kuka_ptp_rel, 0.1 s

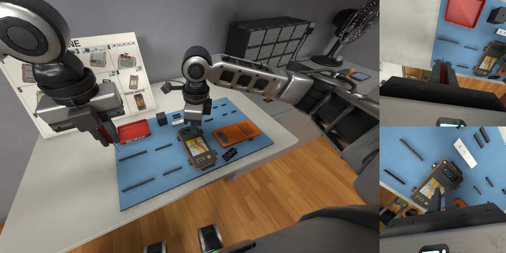R joints 74 34 -73 109 80 -102 5, 404 -112 67, -1 0 -100, 92 -39 -1, 11. L joints 109 38 -95 120 106 -88 -90, 348 107 155, 0 0 -100, 16 -99 0, 12. Torso joints 383. Base. Head -15 47. Camera 117 -20 405, 65 -17 -74, -26 -97 0

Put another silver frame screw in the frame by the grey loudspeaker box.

R: PTP_REL {A1 0.92, A2 -3.13, A3 -0.75, A4 -6.20, A5 -0.65, A6 1.04, A7 -11.25}
L: GRIP(0.0)
